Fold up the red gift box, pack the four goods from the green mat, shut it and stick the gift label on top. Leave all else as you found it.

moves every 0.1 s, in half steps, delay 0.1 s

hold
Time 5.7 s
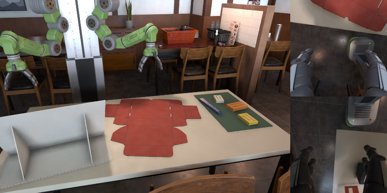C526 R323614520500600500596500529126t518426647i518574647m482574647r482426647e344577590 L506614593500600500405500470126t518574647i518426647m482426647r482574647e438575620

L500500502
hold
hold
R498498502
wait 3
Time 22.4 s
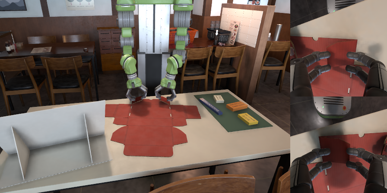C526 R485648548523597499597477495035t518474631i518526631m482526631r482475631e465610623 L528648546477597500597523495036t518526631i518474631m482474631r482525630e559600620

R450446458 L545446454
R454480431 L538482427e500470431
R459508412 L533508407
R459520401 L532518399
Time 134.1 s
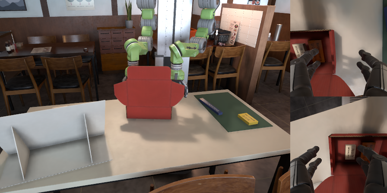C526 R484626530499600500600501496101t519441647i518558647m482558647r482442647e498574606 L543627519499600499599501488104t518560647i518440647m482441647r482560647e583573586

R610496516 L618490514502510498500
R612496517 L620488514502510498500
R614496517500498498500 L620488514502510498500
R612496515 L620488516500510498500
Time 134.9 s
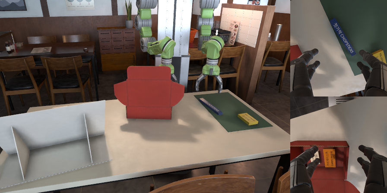C526 R530625537499600500600501497104t519439647i518560647m482560647r482439646e504576608 L591623525499600500597501474105t518561647i518440647m482440647r482560647e598573601

R535498504 L538496508500504498500
R512498502 L515498506
R502498502e500490500 Le500478500
Re498492502 Le500480500
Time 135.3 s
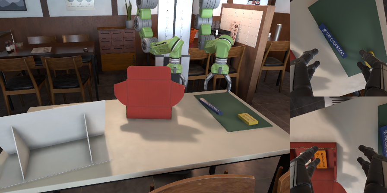C526 R539625538499600500600501497104t519439647i518560647m482560647r482439646e506576606 L601622526500600500596500471105t518561647i518440647m482440647r482560647e599572602

hold
hold
hold
hold
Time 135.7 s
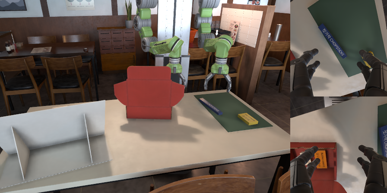C526 R539625538500600500600500497104t519439647i518560647m482560647r482439646e505575606 L601622526500600500596500471105t518561647i518440647m482440647r482560647e599569603

L498498500
R498500500 L496498501
hold
R498500502
hold
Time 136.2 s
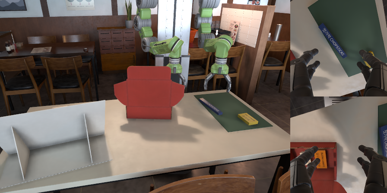C526 R539625538500600500600500497104t519439647i518560647m482560647r482439646e505575606 L601622526500600500596500471105t518561647i518440647m482440647r482560647e599569602

hold
R548502496500490500500t500507500i500496500m500496500r500506500 L536516472500484500500t500494500i500505500m500505500r500495500
R598506490500478500500t500513500i500490500m500490500r500512500 L571532441500468500500t500488500i500511500m500511500r500489500
R621508486500474500500i500489500m500489500r500512500 L591540424500462500500t500488500i500512500m500512500r500488500
R623510485500474500500t500508500i500489500m500489500r500512500 L593540423500462500500t500498500i500501500m500501500r500499500
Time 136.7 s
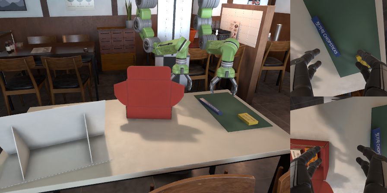C526 R551626536499600500600501507090t519448647i518554647m482554647r482447646e509575601 L610626518500600500599500485090t518553647i518446647m482446647r482554647e601570596

R624508487500474498500i500489500m500489500r500512500 L591538426498462500500t500497500i500510500m500510500r500490500
R620506490500474498500t500503500i500489500m500489500r500512500 L587536428498462498500t500506500i500502500m500502500r500498500
R608504494500476498500t500504500i500489500m500489500r500512500 L578532436498464498500t500499500i500504500m500503500r500496500
R594502494500478498500t500507500i500490500m500490500r500505500 L570526444498470498500t500497500
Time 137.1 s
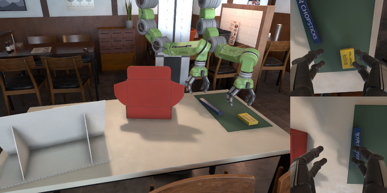C526 R577628533498600501597501525071t519454647i518541647m482542647r482461646e523573591 L629635502499600501599500512083t518552647i518453647m482453647r482547647e608570578

R566502495499484496500t500508500i500495500m500495500r500505500 L548518461498478498500t500489500i500514499m500514499r500486499
R536500498499492496500t500510500i500496500m500496500 L527510477498488498500t500498500i500499500m500500499r500501500
R512498500t500503499i500493499m500493499r500507499 L509502492498494498500t500500499m500498500
R500498502498498498500t500511498i500480496m500480496r500519496 Lt500503500i500493500r500507500
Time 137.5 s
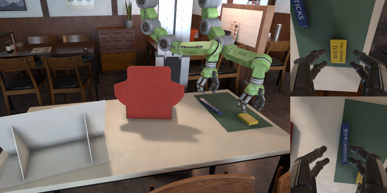C526 R590629532499600501594500534054t519464647i518534647m482534647r482466646e533569585 L638639494499600501597500525072t518546647i518458647m482458646r482542647e614567567

Rt500501500i500498500m500498500r500501500
R498498502t500502500i500505500m500505500r500495501
Rt500498501m500510502
hold
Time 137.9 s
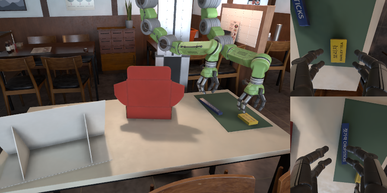C526 R590628532500600500594500535046t519467646i518529646m482529646r482470646e533569585 L638639494500600500597500526079t518548647i518453647m482453647r482547647e614567567

L498516500
L496546503
L496562503
L498560502
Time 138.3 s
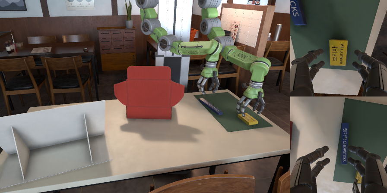C526 R590629532500600500594500535050t519467647i518533646m482533647r482467646e533569585 L638645494500600500597500526079t518548647i518453647m482453647r482547647e614568566

L498540502
L498518502
L498502502
hold
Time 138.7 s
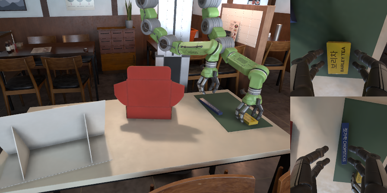C526 R590629532500600500594500535050t519467647i518533646m482533647r482467646e533569585 L638653494500600500597500526079t518548647i518453647m482453647r482547647e615569565

Lt500495500i500505500m500505500r500495500
hold
Lt500495500i500505500r500495500
Lt500496500i500505500m500505500r500495500
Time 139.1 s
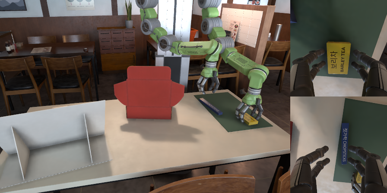C526 R590629532500600500594500535050t519467647i518533646m482533647r482467646e533569585 L638653494500600500597500526071t518544647i518457647m482457647r482543647e615569565

Lt500496500i500505500m500505500r500495500
Lt500496500i500505500m500505500r500495500
Lt500495500i500505500m500505500r500495500
Lt500495500i500505500m500505500r500495500
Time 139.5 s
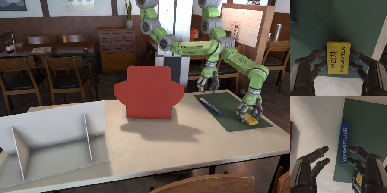C526 R590629532500600500594500535050t519467647i518533646m482533647r482467646e533569585 L638653494500600500597500526061t518539647i518462647m482462647r482538647e615569565

Lt500495500i500505500m500505500r500495500
Lt500495500i500505500m500505500r500495500
Lt500498500i500502500m500502500r500498500
Lt500496499i500506499m500507499r500494499
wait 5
L496496503
hold
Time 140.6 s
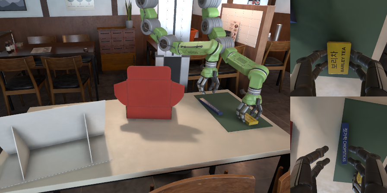C526 R590629532500600500594500535050t519467647i518533646m482533647r482467646e533569585 L638653494500600500597500526053t518535647i518465647m482465647r482534647e615569565

hold
hold
R498502502 L499460504
R502506502 L500426510500502500500
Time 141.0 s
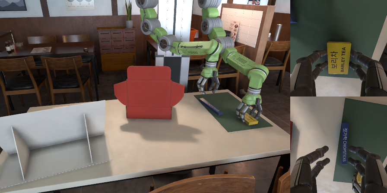C526 R590629532500600500594500535050t519467647i518533646m482533647r482467646e533569585 L638652494500600500597500526053t518535647i518465647m482465647r482534647e614569565

R512516502 L500414535500510500500
R521530503 L499422565500520500500
R527538504 L500430581500524500500
R527538504 L500442581502524500500
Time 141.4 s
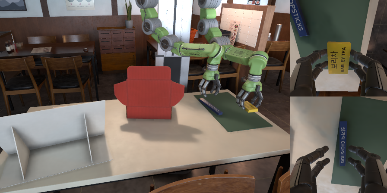C526 R593634531499600500594501535050t519467647i518533646m482533647r482467646e536569584 L638635503500600499599500517053t518535647i518465647m482465647r482534647e612570574

R520528501 L500460559502518500500
R510516500 L498476535502512500500
R502506500
hold
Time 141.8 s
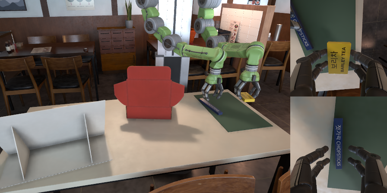C526 R597639532499600500594501535050t519467647i518533646m482533647r482467646e539568582 L638628513500600499600500505053t518535647i518465647m482465647r482534647e610571585

hold
hold
L499496504
hold
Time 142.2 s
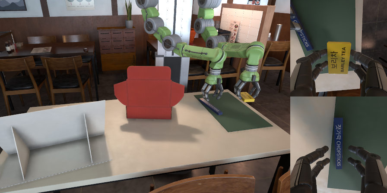C526 R597639531500600500594500535050t519467647i518533646m482533647r482467646e539568582 L638628513500600500600500505053t518535647i518465647m482465647r482534647e610570585

hold
R496496503
hold
R498498502
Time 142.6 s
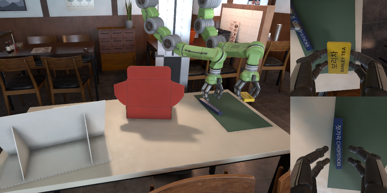C526 R597639532500600500594500535050t519467647i518533646m482533647r482467646e539568582 L638628513500600500600500505053t518535647i518465647m482465647r482534647e610570585

L498498502
hold
R498516502
R498546500
R498564502
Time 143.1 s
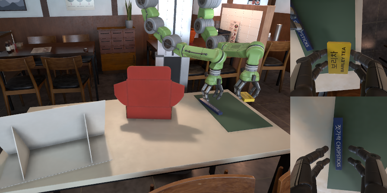C526 R597642532500600500594500535050t519467647i518533646m482533647r482467646e539568582 L638628513500600500600500505053t518535647i518465647m482465647r482534647e610570585

R498560502
R498540502
R496518503
hold
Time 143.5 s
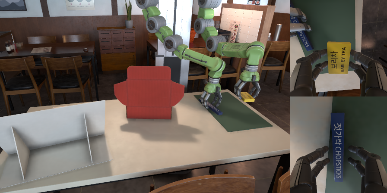C526 R597653531499600500594501535050t519467647i518533646m482533647r482467646e541568581 L638628513500600500600500505053t518535647i518465647m482465647r482534647e610570585

R496498503
Rt500505500i500496501m500494500r500505500
hold
Rt500505500i500496500
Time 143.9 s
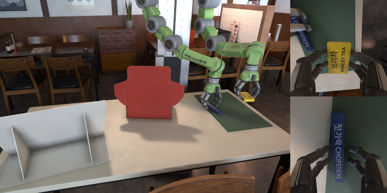C526 R597653532500600500594500535046t519469647i518531647m482530647r482469646e541569581 L638628513500600500600500505053t518535647i518465647m482465647r482534647e610570586

Rt500505500i500495500m500494500r500505500
Rt500505500i500495500m500494500r500505500
Rt500505500i500495500m500494500r500505500
Rt500505500i500495500m500494500r500505500
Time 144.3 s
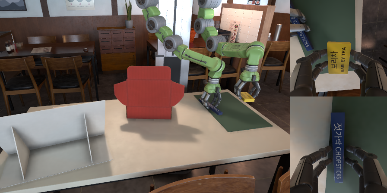C526 R597653531500600500594500535034t519476647i518526647m482523647r482475646e541569581 L638628513500600500600500505053t518535647i518465647m482465647r482534647e610570585

Rt500505500i500495500m500494500r500505500
Rt500505500i500495500m500494500r500505500
Rt500501500i500495500m500499499r500501500
Rt500502500i500499500m500496499r500501500
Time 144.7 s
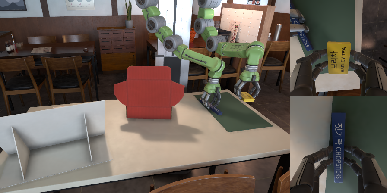C526 R597653531500600500594500535025t519480647i518521647m482520648r482479647e541569581 L638628513500600500600500505053t518535647i518465647m482465647r482534647e610570586

Rt500505498i500494498m500491497r500507498
Rt500506498
hold
hold
R498462502
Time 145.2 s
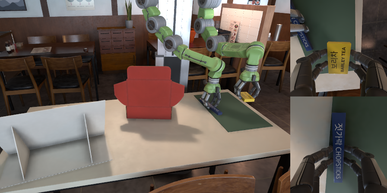C526 R597653531500600500594500535024t519480647i518520647m482519647r482479647e541569581 L638628513500600500600500505053t518535647i518465647m482465647r482534647e610570585

R496424501 L496498503
R488410500500498500500 L489496504
R470420503502492500500 L477494508500500500500
R434444503502476500500 L454492514
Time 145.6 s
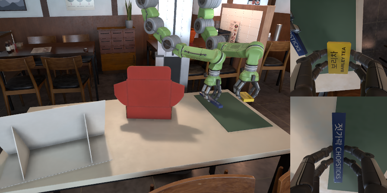C526 R595639531500600500593500536024t519480647i518520647m482519647r482479647e538569583 L637628514500600500600500505053t518535647i518465647m482465647r482534647e609570586

R399468501500462500500 L432492520
R376482501500456502500 L419490522
R372484501500454502500 L415488523
R372484501500454502500 L417490522
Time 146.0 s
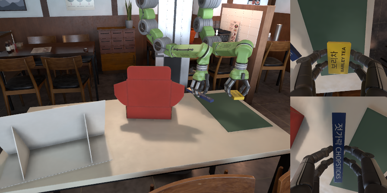C526 R575632531500600500581500559024t519480647i518520647m482519647r482479647e525573589 L623626517501600500600499505053t518535647i518465647m482465647r482534647e605572591

R375484503500454502500 L419492522
R376486501500454502500 L419492522
R374486501500454502500 L417492522
R374484501500454502500 L417490522
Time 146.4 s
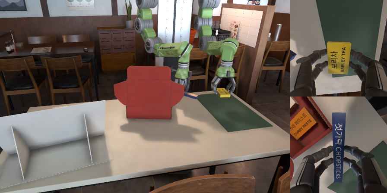C526 R549630532501600500557500582024t519480647i518520647m482519647r482479647e512575597 L606625522501600500600499505053t518535647i518465647m482465647r482534647e600573597

R372484501500454502500 L417490522
R372484501500454502500 L417490522
R374484501500454502500 L419490522
R376484501500454502500 L419492522
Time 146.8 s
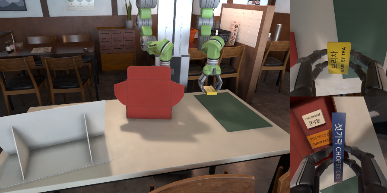C526 R522627532501600500528500596024t519480647i518520647m482519647r482479647e504574605 L588623526501600500600499505053t518535647i518465647m482465647r482534647e598573601

R383486502500458502500 L424492519
R425490503498472502500 L451494512
R472494503 L483498507
R496498503
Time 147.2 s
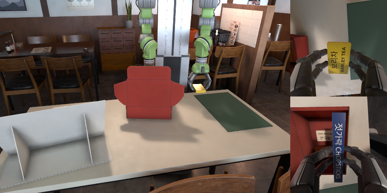C526 R504625532501600500505500600024t519480647i518520647m482519647r482479647e501571608 L575622529501600500600499505053t518535647i518465647m482465647r482534647e596574602

R500498500500500502500
hold
hold
R500498502
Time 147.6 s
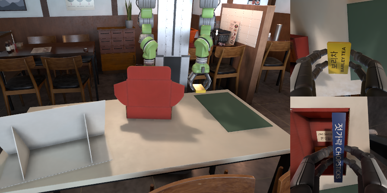C526 R503624532500600500503500600024t519480647i518520647m482519647r482479647e501571608 L575622529500600500600500505053t518535647i518465647m482465647r482534647e596574602

hold
hold
R502500502
hold
hold
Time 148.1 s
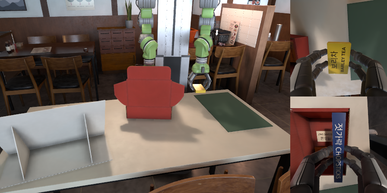C526 R503625532500600500503500600024t519480647i518520647m482519647r482479647e501571608 L575622529500600500600500505053t518535647i518465647m482465647r482534647e596574602

hold
L500500502 B500497500
B498487500
B495473499
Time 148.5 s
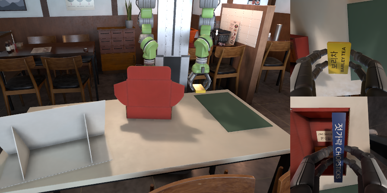C526 R503625532500600500503500600024t519480647i518520647m482519647r482479647e500571608 L575622529500600500600500505053t518535647i518465647m482465647r482534647e596574602

Ri500494498m500493498r500507498 B492461499
B490452498
B489447498
R496498503 B489446498
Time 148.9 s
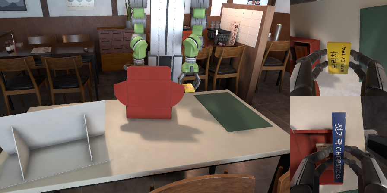C526 R485625536500600500504500600024t519480647i518520647m482519647r482479647e486571612 L557622533500600500600500505053t518535647i518465647m482465647r482534647e581574605

B490450499
B491458499
B494470499
B497484499
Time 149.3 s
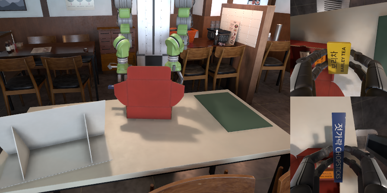C526 R464625541500600500504500600024t519480647i518520647m482519647r482479647e465571617 L536622538501600500600499504053t518535647i518465647m482465647r482534647e560574610

hold
hold
hold
hold
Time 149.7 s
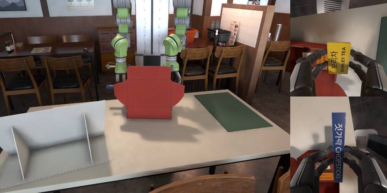C526 R463625541500600500504500600024t519480647i518520647m482519647r482479647e461571618 L535622538500600500600500504053t518535647i518465647m482465647r482534647e556574611

hold
hold
hold
hold
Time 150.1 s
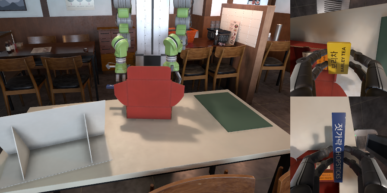C526 R462625542500600500504500600024t519480647i518520647m482519647r482479647e461571618 L535622538500600500600500504053t518535647i518465647m482465647r482534647e556574611

hold
hold
R479502485 L461506476500504500500
R456506467 L421512453500508500500
